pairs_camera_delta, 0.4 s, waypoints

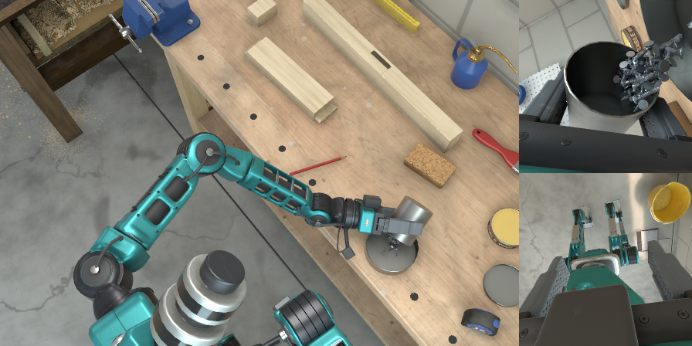R 76 282 1009, 6 40 92, 61 71 -35, 94. L 337 109 1310, 99 13 -1, 4 -21 98, 75. Camera 1364, -6 -40 -92

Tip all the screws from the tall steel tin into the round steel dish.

R: position x=+0 y=+0 z=+0 | L: position x=-4 y=+5 z=-4 rotation rx=+8.1 ry=+2.8 rz=-0.7 grip=-9
